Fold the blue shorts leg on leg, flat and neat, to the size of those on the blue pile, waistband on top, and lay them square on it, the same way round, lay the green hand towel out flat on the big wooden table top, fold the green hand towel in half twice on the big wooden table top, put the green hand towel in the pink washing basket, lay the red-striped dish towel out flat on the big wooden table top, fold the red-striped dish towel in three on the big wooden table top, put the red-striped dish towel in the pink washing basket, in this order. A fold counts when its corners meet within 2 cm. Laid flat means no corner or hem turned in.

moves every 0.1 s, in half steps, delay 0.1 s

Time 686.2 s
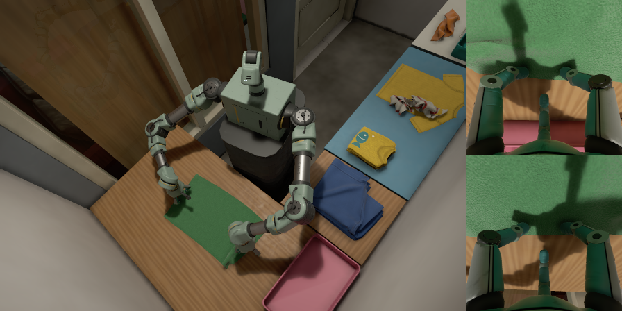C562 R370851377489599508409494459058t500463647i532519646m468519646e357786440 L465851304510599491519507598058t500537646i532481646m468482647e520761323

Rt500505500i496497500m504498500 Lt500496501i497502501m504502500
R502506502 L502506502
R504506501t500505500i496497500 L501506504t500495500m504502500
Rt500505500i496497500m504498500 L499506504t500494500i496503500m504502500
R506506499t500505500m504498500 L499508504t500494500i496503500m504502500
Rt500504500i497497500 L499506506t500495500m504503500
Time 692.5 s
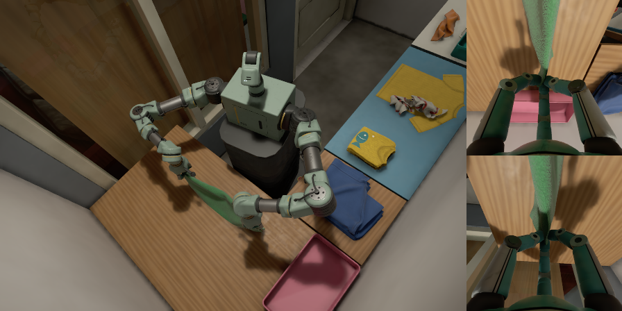C562 R386815392489599508409493459003t500493646i510507645m493505647e350758443 L476815323511599491519507598000t500507645i511493644m497498646e536735324

hold
hold
hold
hold
hold
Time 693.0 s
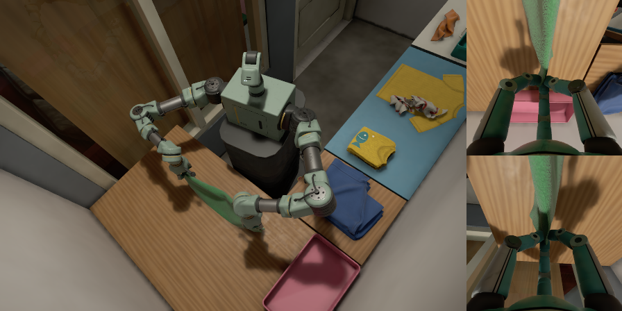C562 R386815392489599508409493459003t500493646i510507645m493505647e350758443 L476815323511599491519507598000t500507645i511493644m497498646e536735324

hold
hold
hold
hold
hold
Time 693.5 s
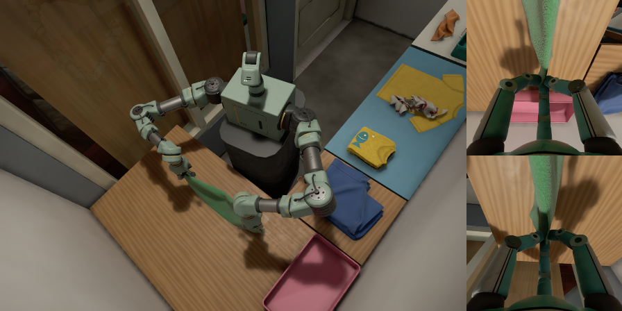C562 R386815392489599508409493459003t500493646i510507645m493505647e350758443 L476815323511599491519507598000t500507645i511493644m497498646e536735324

hold
hold
hold
R500484502 L502486500
R498472502 L504472499
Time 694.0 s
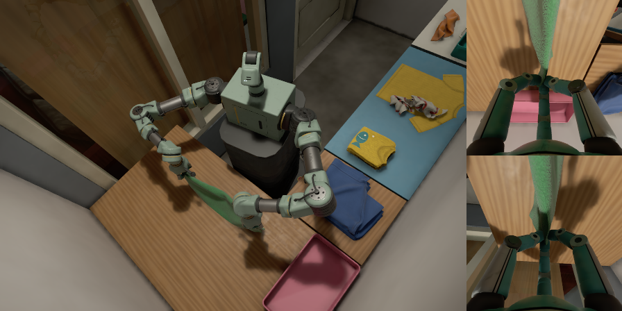C562 R386815392489599508409493459003t500493646i510507645m493505647e350758443 L476815323511599491519507598000t500507645i511493644m497498646e536735324

R497462504498498500500 L505462497
R497460504 L506460499
R497460506 L506460499
R497462504500500498500e500484502 L506462499
R499472504 L504474499
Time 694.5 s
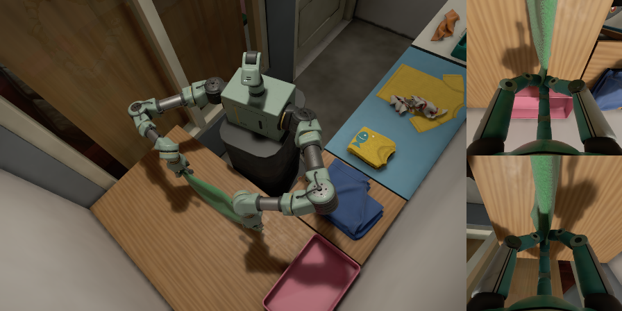C562 R385807393489599507409493458003t500493646i510507645m493505647e350752445 L476807322511599491519507598000t500507645i511493644m497498646e538730326

hold
hold
L502498502
hold
hold
